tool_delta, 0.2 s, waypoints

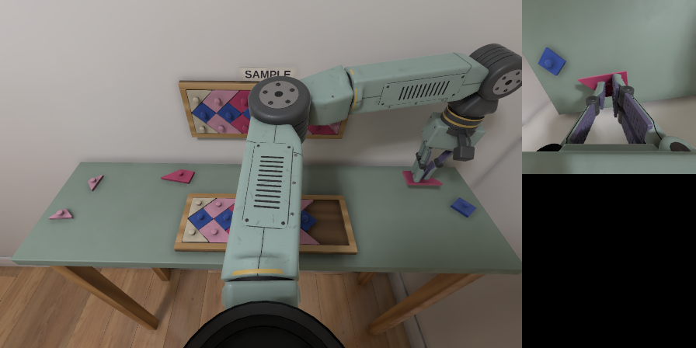R 386 436 406, 1 100 1, -98 1 21, 10. Base. Camera 511, 0 74 67, 100 0 0

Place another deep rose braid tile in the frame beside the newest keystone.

R525551495499501480490 B500500500
